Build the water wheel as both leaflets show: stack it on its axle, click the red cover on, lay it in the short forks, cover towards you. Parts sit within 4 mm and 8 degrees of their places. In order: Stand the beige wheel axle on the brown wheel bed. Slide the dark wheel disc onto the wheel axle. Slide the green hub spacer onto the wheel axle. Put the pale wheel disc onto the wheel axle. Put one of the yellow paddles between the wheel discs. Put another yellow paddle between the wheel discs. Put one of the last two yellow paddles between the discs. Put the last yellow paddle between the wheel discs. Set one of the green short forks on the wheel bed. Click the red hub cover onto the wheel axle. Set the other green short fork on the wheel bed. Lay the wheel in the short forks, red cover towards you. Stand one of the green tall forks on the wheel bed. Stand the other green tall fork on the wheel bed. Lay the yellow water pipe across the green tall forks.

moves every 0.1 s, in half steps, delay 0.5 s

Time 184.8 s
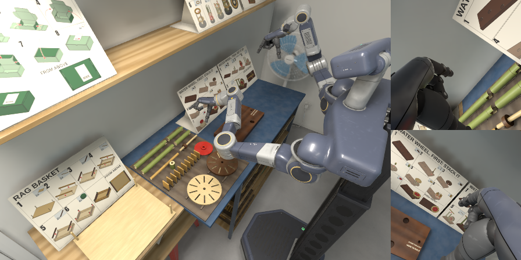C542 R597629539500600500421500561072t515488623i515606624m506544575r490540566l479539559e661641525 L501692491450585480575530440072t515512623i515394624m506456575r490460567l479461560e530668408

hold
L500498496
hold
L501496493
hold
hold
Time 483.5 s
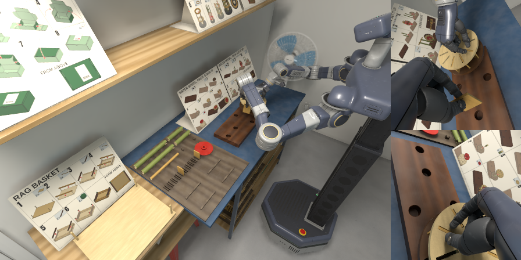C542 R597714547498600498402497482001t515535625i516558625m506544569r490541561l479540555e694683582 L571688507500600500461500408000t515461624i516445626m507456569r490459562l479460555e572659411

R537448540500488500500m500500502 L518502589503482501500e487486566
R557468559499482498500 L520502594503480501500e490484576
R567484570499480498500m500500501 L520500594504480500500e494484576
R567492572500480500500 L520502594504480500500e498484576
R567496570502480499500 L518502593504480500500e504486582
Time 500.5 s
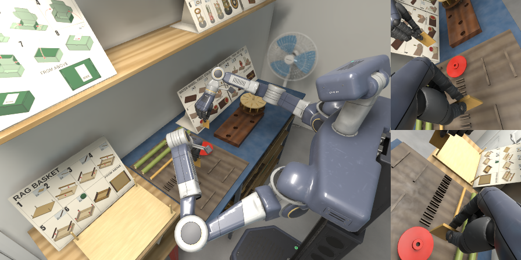C542 R511686474499600500436500423000t515538625i516554626m506544569r490541561l478540555e597659486 L498688412500600500460500408000t515464625i517449625m506456569r490459561l478460555e495660317

B501457500
B501451501
B501446501
B501441500
B501437500
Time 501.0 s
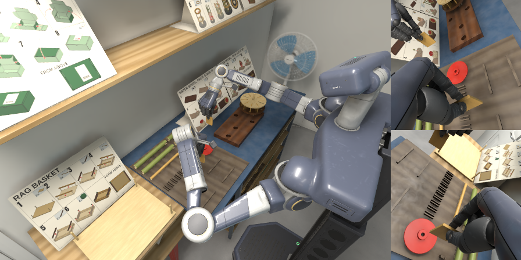C542 R517686482500600500436500423000t515538625i516554626m506544569r490541561l478540555e602659492 L504688420500600500460500408000t515464625i517449625m506456569r490459560l478460555e500660324

B501435501
B501433501
B501432500
B501432500
B501433500
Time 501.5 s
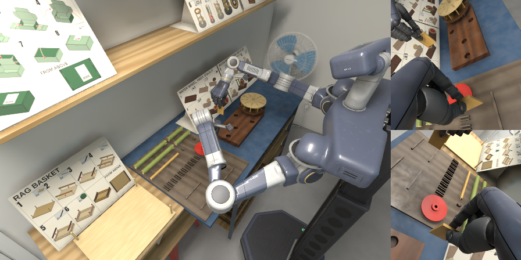C542 R535686506500600500436500423000t515538625i516554626m506544569r490541561l478540555e619659515 L522688443500600500460500408000t515464625i517449625m506456569r490459561l478460555e518660346

B501435500
B501439500
B501444501
B501449501
B501454500
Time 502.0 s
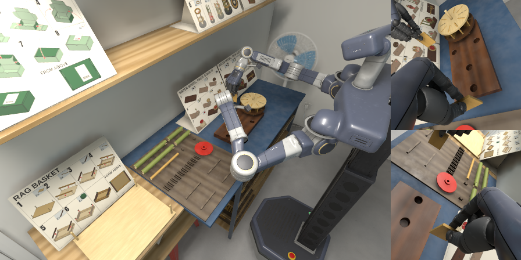C542 R558687536499600500436500423000t515538625i516554626m506544569r490541561l478540555e642659545 L545688473500600500460500408000t515464625i517449625m506456569r490459561l478460555e541660375

B501460500
B500468500
B500476500
B500484500
B500492500
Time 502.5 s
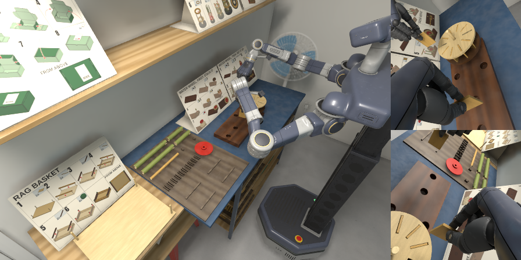C542 R577687561499600500436499423000t515538625i516554626m506544569r490541561l478540555e662659571 L565688499500600500460500408000t515464625i517449625m506456569r490459561l478460555e561660401

hold
hold
hold
hold
hold
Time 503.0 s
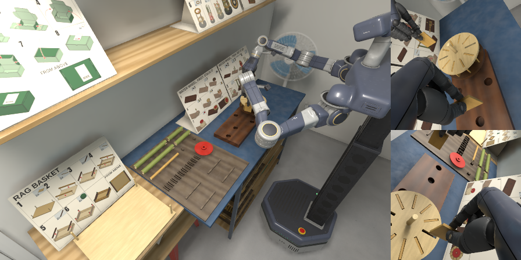C542 R586687573499600500436499423000t515538625i516554626m506544569r490541561l478540555e672659584 L574688510500600500460499408000t515464625i517449625m506456569r490459561l478460555e571660414

R502506499
R500516496
R497532493498502501500
R494544492498504501500
R494550492498504501500
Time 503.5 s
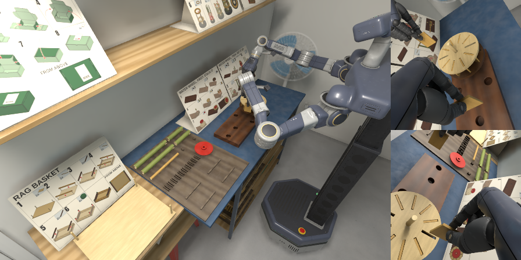C542 R586687572499600500436500423000t515538625i516554626m506544569r490541561l478540555e672659584 L573688510500600500460500408000t515464625i517449625m506456569r490459561l478460555e571660415

R495548494
R497536495498502501500
R500520496
R501508497
hold
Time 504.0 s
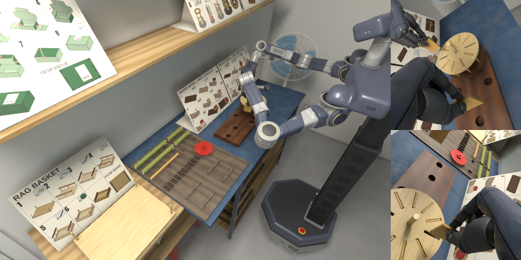C542 R584695571499600499435499424000t515538625i516554626m506544569r490541561l478540555e673663584 L573688510500600500460500408000t515464625i517449625m506456569r490459561l478460555e571660415

hold
R502504499500502500500
R501510497
R501512497
R502508499
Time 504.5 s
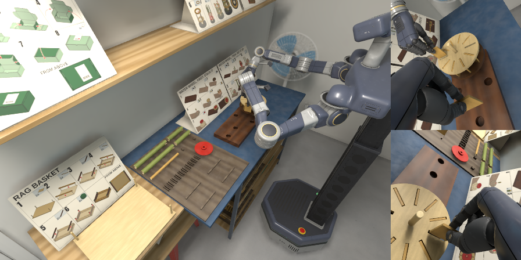C542 R583702570499600498434498425000t515538625i516554626m506544569r490541561l478540555e673668582 L573688510500600500460500408000t515464625i517449625m506456569r490459561l478460555e572660415

R502504499
hold
hold
hold
R504508498e503498501
R504518498
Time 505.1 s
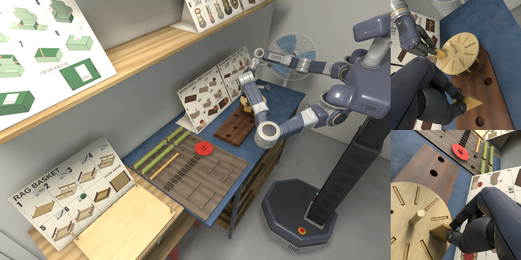C542 R583704570499600498433498426000t515538625i516554626m506544569r490541561l478540555e673670582 L573688510500600500460500408000t515464625i517449625m506456569r490459561l478460555e571660415

R503526501
R502532499499500503500
R502528499
R502520499
R504510498
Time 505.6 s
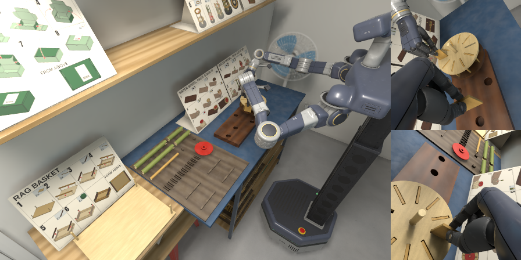C542 R583706570499600498433498426000t515538625i516554626m506544569r490541561l478540555e673670582 L573688510500600500460500408000t515464625i517449625m506456569r490459561l478460555e571660415

hold
hold
hold
hold
Rt501503499i501497499
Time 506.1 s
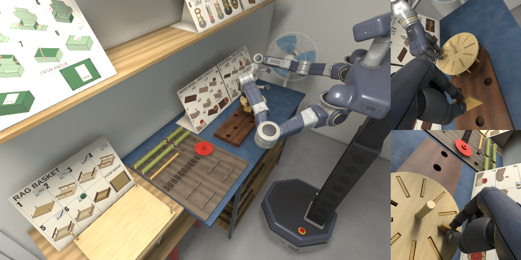C542 R583713570498600497433497426000t515538625i516554626m506544569r490541561l478540555e674673581 L573688510500600500460500408000t515464625i517449625m506456569r490459561l478460555e571660415

Rt501500500i500499500
Rt500498500i500501500
Ri500501500
hold
hold
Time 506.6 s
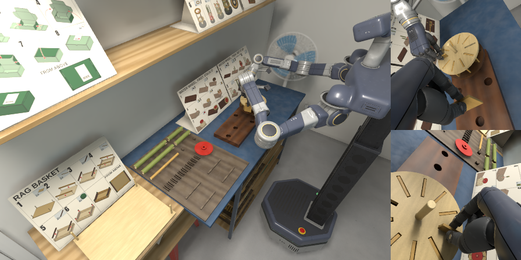C542 R583713570498600497433497426000t515538625i516554626m506544569r490541561l478540555e674674581 L573688510500600500460500408000t515464625i517449625m506456569r490459561l478460555e571660415

Ri499504500
Ri499505499
Ri499506499
hold
R502492499t500496500i499508500m500500501r500500501l500500501 L506498504
